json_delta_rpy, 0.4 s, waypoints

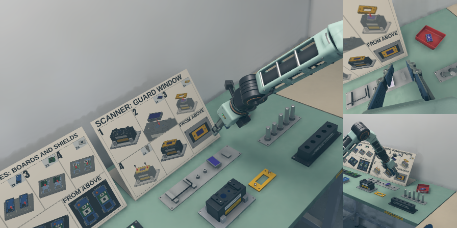R 653 -85 123, 58 -8 -81, -11 -99 2, 44. Camera 27 461 793, 71 -41 -57, -59 -79 -16

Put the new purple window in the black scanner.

{"arm": {"position": {"x": -20.2, "y": 68.4, "z": -52.5}, "rotation": {"roll": 0.9, "pitch": 2.2, "yaw": 3.9}}}
